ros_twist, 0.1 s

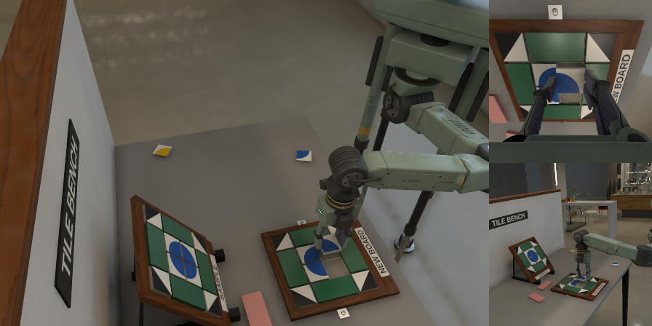R 724 24 64, 0 0 -100, -78 62 0, 47. Base. Camera 1327 211 885, -58 -44 -69, -60 80 0

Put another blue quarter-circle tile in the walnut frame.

twist: {linear: {x: -0.003, y: 0.001, z: -0.011}, angular: {x: 0.00, y: 0.00, z: 0.00}}
gripper: {position: 0.041}
cmd_vel: {linear: {x: 0.000, y: 0.000}, angular: {z: 0.00}}
